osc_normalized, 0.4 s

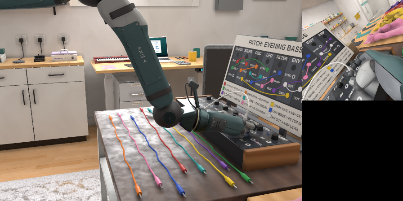R 695 -373 894, 97 9 -22, 6 -99 -13, 0, tips 19 37 106, 19 56 108, 6 45 62. Camera -10 -821 1188, 61 75 -28, 78 -63 -1

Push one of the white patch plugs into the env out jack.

[-0.026, 0.015, -0.008, -0.085, 0.095, 0.027, 1.00, 0.003, 0.047, -0.032, 0.006, -0.037, -0.042, 0.000, 0.000, 0.000]
